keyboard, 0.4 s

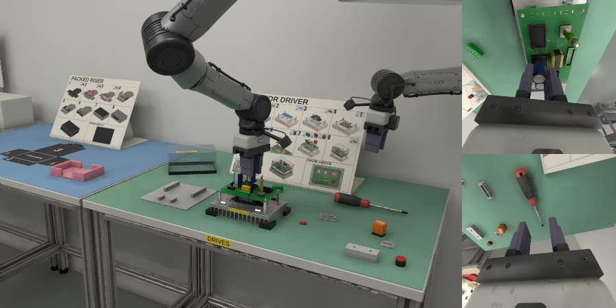R 405 321 1209, -8 100 5, 58 0 82, 35. L 59 381 1164, 0 100 0, -70 0 -72, 23. Base. Camera 1349, 0 28 96, 100 -1 0

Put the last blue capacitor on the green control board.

L> f4 x10
